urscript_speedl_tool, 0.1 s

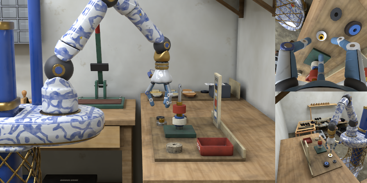R 103 347 1798, 0 100 0, 100 0 5, 61, tips 0 -39 146, 34 19 146, -34 19 147. Base. Camera 457, 0 16 99, 100 0 0

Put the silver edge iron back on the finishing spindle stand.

speedl(in_tool([0.002, 0.000, 0.064, 0.00, 0.00, 0.00]), a=5)
rq_move(144)
set_thumb([0.000, 0.000, 0.000])
set_index([0.000, 0.000, 0.000])
set_middle([0.000, 0.000, 0.000])
set_base([0.000, 0.000, 0.00])
